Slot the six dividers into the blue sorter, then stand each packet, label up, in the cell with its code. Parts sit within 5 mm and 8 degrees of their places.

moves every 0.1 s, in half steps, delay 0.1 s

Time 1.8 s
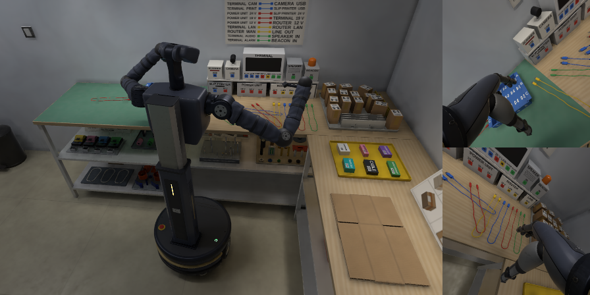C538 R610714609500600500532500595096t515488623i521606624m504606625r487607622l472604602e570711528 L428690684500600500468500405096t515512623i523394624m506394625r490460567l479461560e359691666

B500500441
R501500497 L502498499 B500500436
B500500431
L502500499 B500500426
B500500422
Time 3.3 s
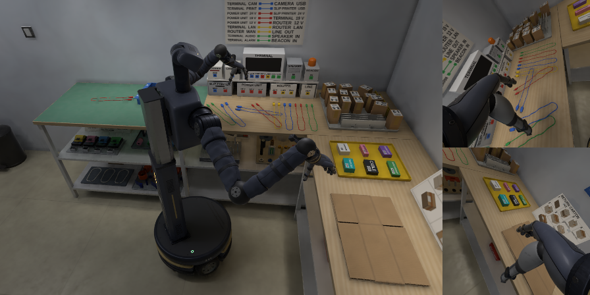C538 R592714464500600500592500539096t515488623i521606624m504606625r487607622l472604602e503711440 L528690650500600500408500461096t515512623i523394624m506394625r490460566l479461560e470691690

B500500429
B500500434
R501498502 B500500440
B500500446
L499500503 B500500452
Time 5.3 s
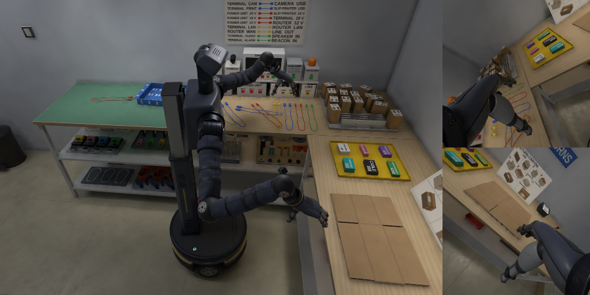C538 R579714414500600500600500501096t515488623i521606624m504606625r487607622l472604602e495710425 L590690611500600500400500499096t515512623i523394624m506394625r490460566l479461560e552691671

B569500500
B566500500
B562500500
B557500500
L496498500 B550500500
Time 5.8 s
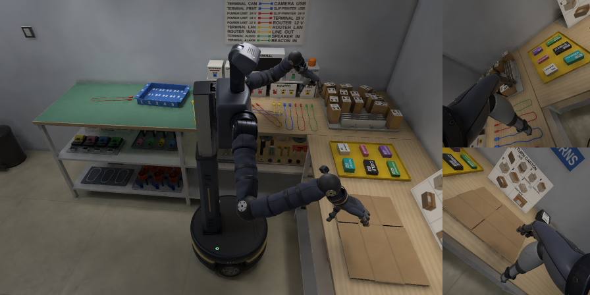C538 R614714414500600500600500501096t515488623i521606624m504606625r487607622l472604602e529710425 L626690611500600500400500499096t515512623i523394624m506394625r490460566l479461560e586691671

R497498499 B541500500
B531500500
B520500500
hold
hold
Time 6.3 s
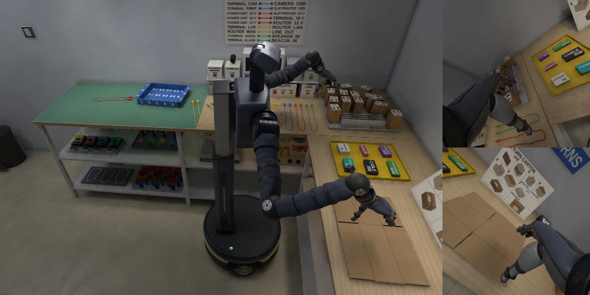C538 R632714414500600500600500501096t515488623i521606624m504606625r487607622l472604602e544710425 L643690611500600500400500499096t515512623i523394624m506394625r490460566l479461560e601691672

hold
hold
hold
hold
hold
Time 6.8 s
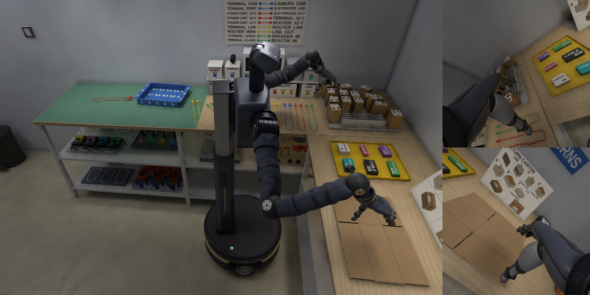C538 R631714414500600500600500501096t515488623i521606624m504606625r487607622l472604602e543710425 L643690611500600500400500499096t515512623i523394624m506394625r490460566l479461560e601691672

hold
hold
hold
L505506501500494500500t500497501i500506501m500503500
L509512504500488500500t500489501i500515501m500512500e495492508
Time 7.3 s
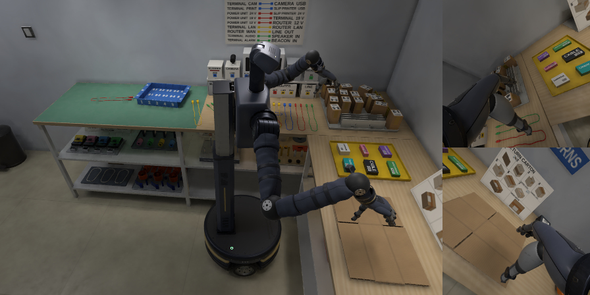C538 R631714414500600500600500501096t515488623i521606624m504606625r487607622l472604602e543710425 L643690611500600500400500499096t515512623i523395624m506394625r490460566l479461560e601692672

L515522510500478500500t500488501i501514501m500512500e491486512
L522528513500470500500t500488500i501511500m500512500e493486511
L524536513500466500500t500489500i500511500m500512500e495490508
L527538514500464500500t500487500i500511500m500512500e497488507
L527538514500464500500t500487500i500511500m500512500e501488502
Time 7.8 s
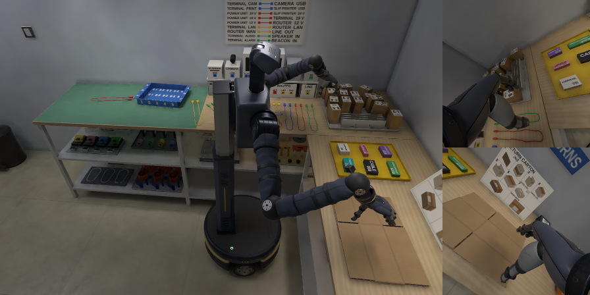C538 R631714414500600500600500501096t515488623i521606624m504606625r487607622l472604602e543710425 L648697614500600500403500475065t515494624i524416626m506413625r490460566l479461560e599688674

L527536514500464500500t500489500i500512500m500512500e505488497
L529536513502462499500t500490500i500512500m500512500e509488495
L529538513502462499500t500491500i500513500m501512500e510488494
L527538514500464500500t500490500i500506500m501512500e511490491
L527538514500464500500t500490500i500507500m500505500e513490487
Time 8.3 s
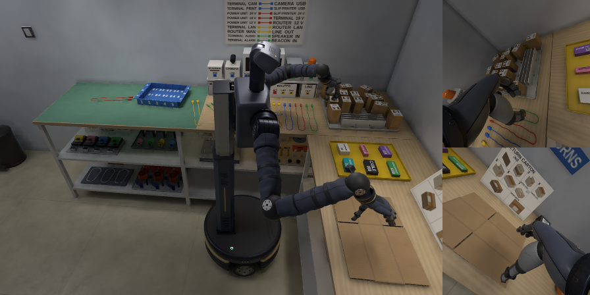C538 R631714414500600500600500501096t515488623i521606624m504606625r487607622l472604602e543711425 L655707617500600500417500444029t515478624i524435626m506432626r490460566l479461560e602685672

L528536516499462498500t500491500m500506500e513488487
L527538514502462499500t500496499i499505499m500504499r500500499l500500499e515492486
L527538514500464500500t501486495i498509497m499511496r500500497l500500498e516492483
L527538514500464500500t500497499i500502499m500502499r500500499l500500499e518492480
L527538514500464500500t501490497i500504498m500504498r500500498l500500499e518492480
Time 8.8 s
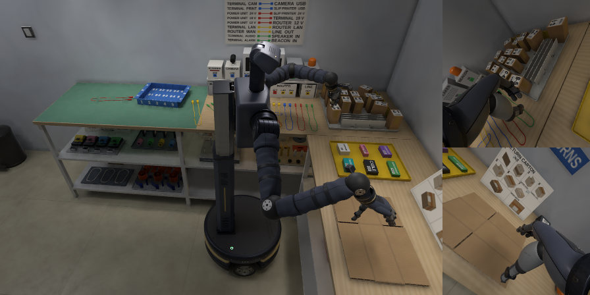C538 R631714414500600500600500501096t515488623i521606624m504606625r487607622l472604602e543710426 L663717621500600500441500419004t516463622i523444624m506443623r490460565l478461559e606683668

L527538514502464499500t501486495i499506498m500505498r500500497l501500497e520492476
L527538514502462499500t499505502i501496501m500497502r500500501l501500501e519490477
L527538514500462500500t499505502i500497501m500497501r500500502e521490473
L527534514500464500500t499510504i501494502m500494503l500500502e519488474
L524532513500468500500r500500501l500500501e518490475
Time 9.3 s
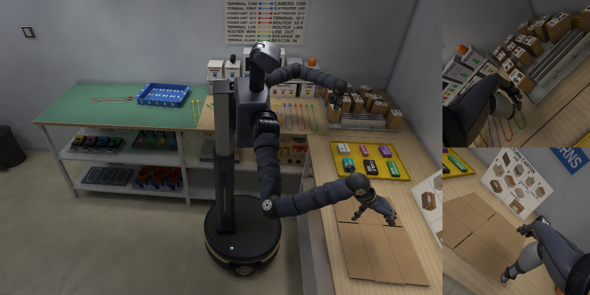C538 R631714414500600500600500501096t515488623i521606624m504606625r487607622l472604602e543711425 L670728625500600500472500404005t515462623i523442624m506442624r490460565l479461559e611680661

L520524509500476500500m500498501e512496481
L511516507500484500500e507496489
L504508502
hold
hold
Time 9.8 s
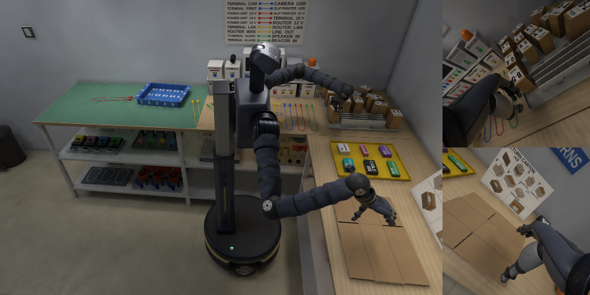C538 R631714414500600500600500501096t515488623i521606624m504606625r487607622l472604602e544711425 L674733627500600500488500401012t515466625i524439625m506440625r490460566l479461560e613679657

hold
L501500502
hold
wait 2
L500512500t500502500i500499500m500498500e500494500
L501528502e500492500
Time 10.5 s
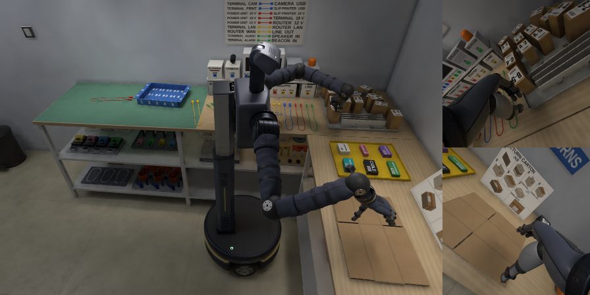C538 R631714414500600500600500501096t515488623i521606624m504606625r487607622l472604602e544711425 L674733627500600500487500401012t515467625i524439625m506440625r490460566l479461560e613679657

L502550503m500499500e502504496
L503568505
L503578505
L503580505499500498500
L502572503
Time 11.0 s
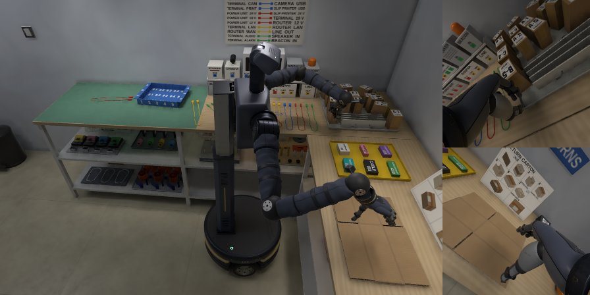C538 R631714414500600500600500501096t515488623i521606624m504606625r487607622l472604602e544711425 L675749628499600500487500401015t514468625i524439625m506438625r490460566l479461560e614685656

L502558503
L501544502
L501534502
L500522500
L500514500
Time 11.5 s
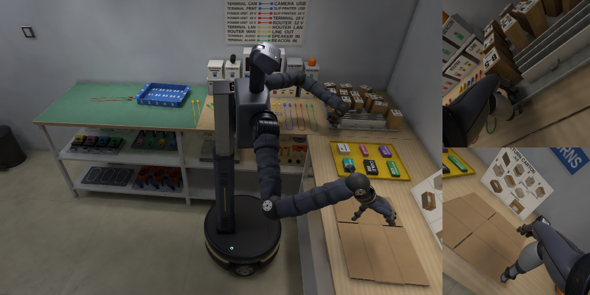C538 R631714414500600500600500501096t515488623i521606624m504606625r487607622l472604602e544711425 L675762628500600500487500401015t514468625i524439625m506438625r490460566l479461560e614691654

hold
hold
hold
Lt501494500i500505500m500505500
hold
Lt500494500i500506500m500505500
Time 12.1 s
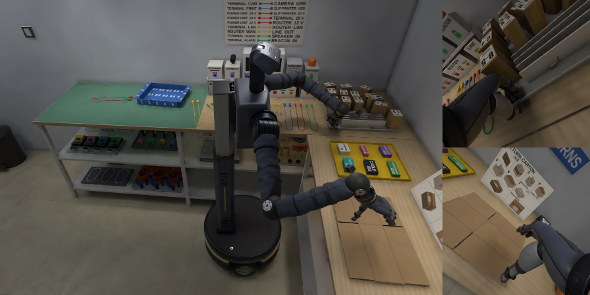C538 R631714414500600500600500501096t515488623i521606624m504606625r487607622l472604602e544711425 L675763628500600500487500401007t515464625i524442626m506442625r490460566l479461560e614691654

Lt500494500i500506500m500505500
Lt500495500i500506500m500505500
Lt500500499m500505500
Lt501491497i499504498m500502498
Lt502479492i497509496m499507495r500499498l500500498
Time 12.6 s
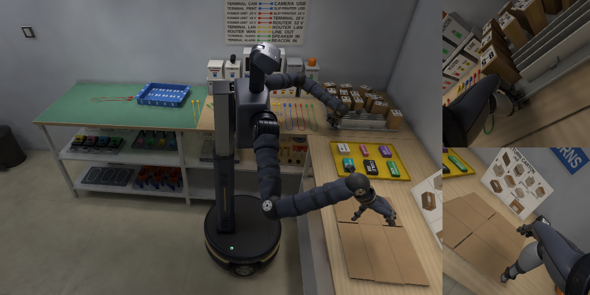C538 R631714414500600500600500501096t515488623i521606624m504606625r487607622l472604602e544711425 L675763629500600500487500401000t515462625i524447626m506447626r490460566l479461560e614691654

L499502498t503469486i496513494m499511493r500500497
L497502499t504468484i496515493m499513493r500500497l501500497
L497502499t504469485r500500497
L495502499t504470485i498516492r500500497l501499497e500492500
L492502495r500500497
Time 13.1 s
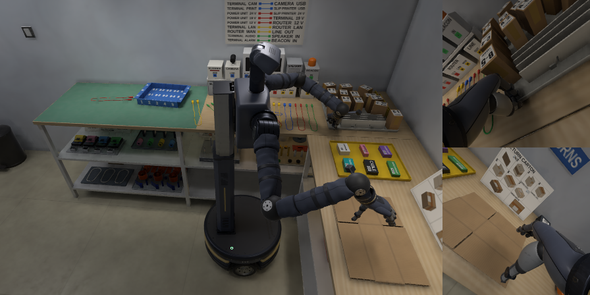C538 R631714414500600500600500501096t515488623i521606624m504606625r487607622l472604602e544710425 L675763628501600500487500401000t515459624i523447626m508447625r490460561l479461556e614691654

L490502492i497516493r500500497l500500498
L491502489i493514494r500499497l500500498
L489502486
L487502482
L484502482t501472486i493518492m497515491r500499498l500499498
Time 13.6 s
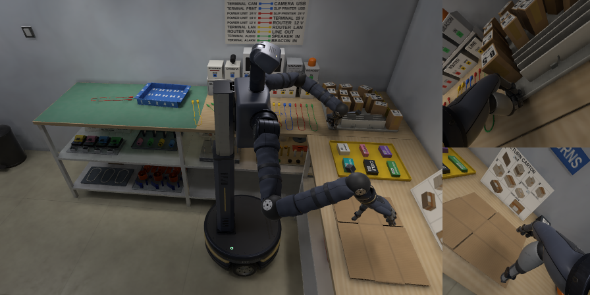C538 R631714414500600500600500501096t515488623i521606624m504606625r487607622l472604602e544710425 L673763627501600500488501401000t517458624i526446626m508446625r490459558l479460553e614691654

L485502483
L486502485
L488502484i492516492r499499499l500499499
L487502482
L487502482
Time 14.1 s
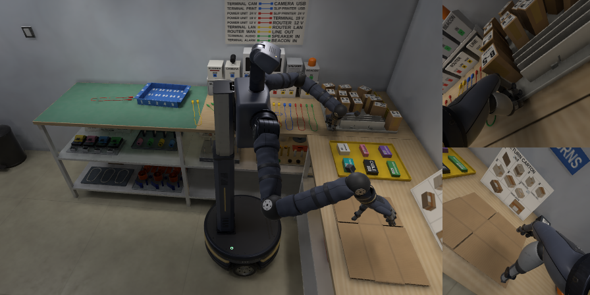C538 R631714414500600500600500501096t515488623i521606624m504606625r487607622l472604602e543710425 L671763625501600500488501401000t517459624i528447625m501447624r490458556l478458551e614691654

L485502483
L486502485t500471485i491517492m504515492r500499500
L486502485
L489502486
L489502486t499470485i490518491
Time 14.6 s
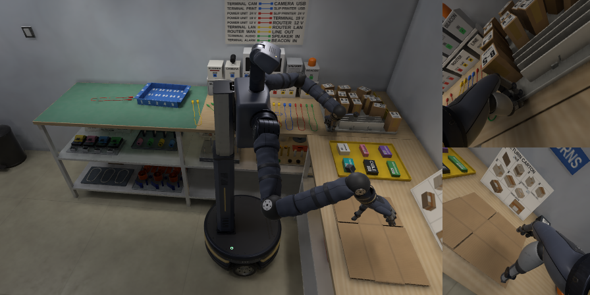C538 R631714414500600500600500501096t515488623i521606624m504606625r487607622l472604602e543710425 L669763622501600500488500401000t518459624i529447625m503447625r490457556l478458551e614691654

L490502487
hold
L493502492
Lt500472486m502516491
hold
